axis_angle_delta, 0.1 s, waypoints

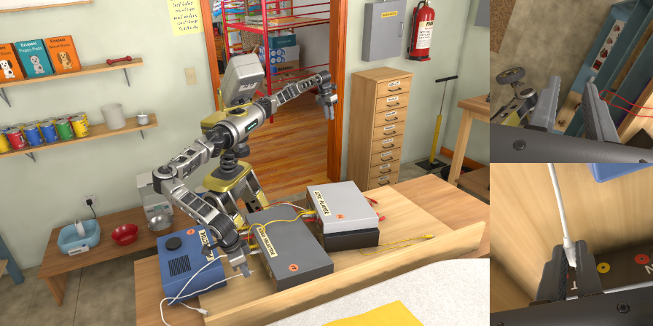R 377 -556 89, 19 17 -97, -69 73 0, 11. L 345 397 273, 17 5 -98, 88 -46 13, 24. Base. Camera 840 -1186 897, -49 74 -47, 86 51 -10

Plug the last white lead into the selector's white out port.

right position: 1.5 3.3 -1.1; rotation: 0.14 -0.09 0.99 3.2; gripper: 0.0
left position: 0.0 0.0 0.0
base: 0.0 0.0 0.0
